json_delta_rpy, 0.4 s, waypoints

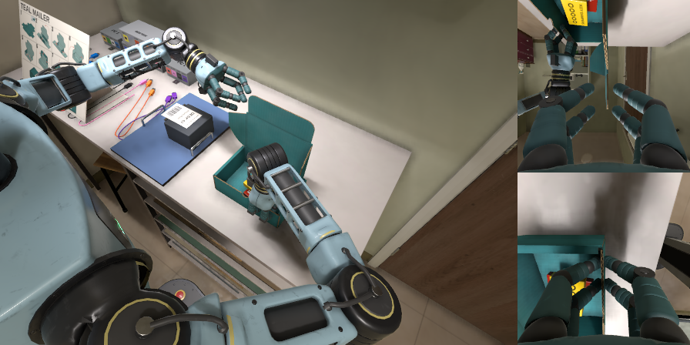R 424 -87 927, 6 1 -100, -98 -17 -6, 0, tips 19 -7 129, 19 5 130, -19 5 130, -19 -7 131. L 533 126 1123, 15 -93 -34, 99 16 0, 24, tips 19 20 131, 19 -20 131, -19 -20 131, -19 20 132. Base. Camera 129 -323 1591, 45 41 -80, 70 -71 3

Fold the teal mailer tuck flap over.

{"right": {"position": {"x": 0.1, "y": -0.5, "z": -7.4}, "rotation": {"roll": -0.1, "pitch": 0.2, "yaw": 0.0}, "thumb": {"thumb_x": 0.0, "thumb_y": 23.9, "thumb_z": -15.7}, "index": {"index_x": 0.0, "index_y": -35.4, "index_z": -28.2}, "middle": {"middle_x": 0.0, "middle_y": -35.4, "middle_z": -28.3}, "ring": {"ring_x": 0.0, "ring_y": 36.6, "ring_z": -28.7}}, "left": {"position": {"x": 7.2, "y": -30.5, "z": -2.0}, "rotation": {"roll": -0.1, "pitch": 0.1, "yaw": 0.7}, "grip": 0.10, "thumb": {"thumb_x": 0.0, "thumb_y": -6.2, "thumb_z": -0.3}, "index": {"index_x": 0.0, "index_y": 6.3, "index_z": -0.3}, "middle": {"middle_x": 0.0, "middle_y": 7.3, "middle_z": -0.3}, "ring": {"ring_x": 0.0, "ring_y": -8.8, "ring_z": -0.2}}}
